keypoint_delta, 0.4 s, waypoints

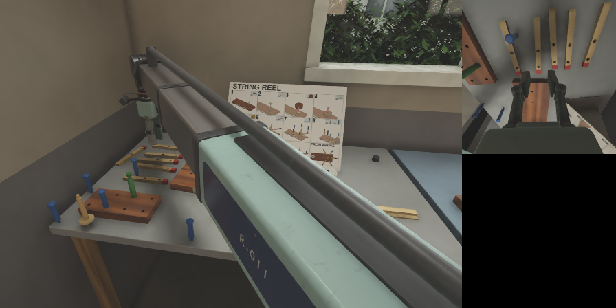R -252 366 762, 0 100 0, 23 0 97, 33. Base. Camera 494, 0 49 87, 100 0 0

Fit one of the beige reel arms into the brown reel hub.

R494610500500500499500500499 B500500500
